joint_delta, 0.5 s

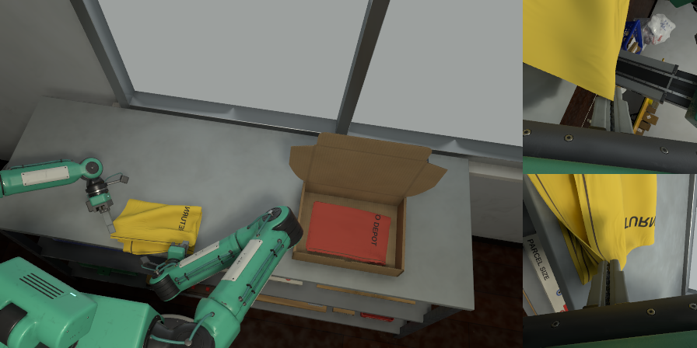R joints 75 24 -128 134 6 -100 35, 420 -95 43, 77 1 -64, 64 0 77, 2. L joints 74 42 -104 93 136 -82 -22, 425 147 73, -74 -44 -50, -44 -25 86, 2. Torso joints 711. Base. Camera 9 -415 1457, 45 7 -89, 16 -99 0

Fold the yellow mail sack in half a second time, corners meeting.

R500500500500500500500502 L495500505492517483495498
